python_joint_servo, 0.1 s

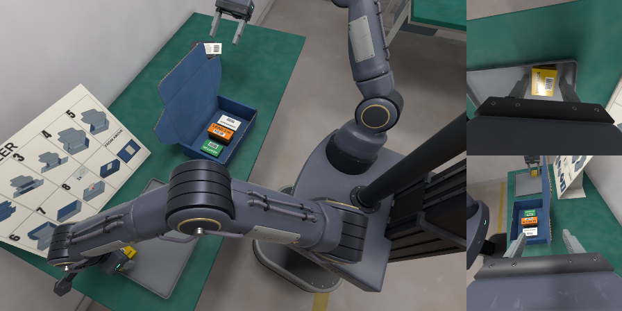R joints 9 40 3 50 28 94 -96, 587 -181 271, -1 77 -64, 100 1 0, 75. L joints 13 47 -35 64 10 62 46, 518 508 20, 0 0 -100, 100 -9 0, 62. Torso joints 444. Base. Camera 201 404 711, 26 -43 -87, -86 -51 -1
right.servo_j([0.153, 0.700, 0.059, 0.869, 0.486, 1.634, -1.677])
right.gripper.move(0.075)
left.servo_j([0.229, 0.825, -0.605, 1.121, 0.171, 1.082, 0.799])
left.gripper.move(0.062)
torso.move(0.444)
base.move(0.000, 0.000, 0.000)

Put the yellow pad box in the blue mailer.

left.servo_j([0.229, 0.825, -0.605, 1.120, 0.170, 1.083, 0.799])
left.gripper.move(0.022)
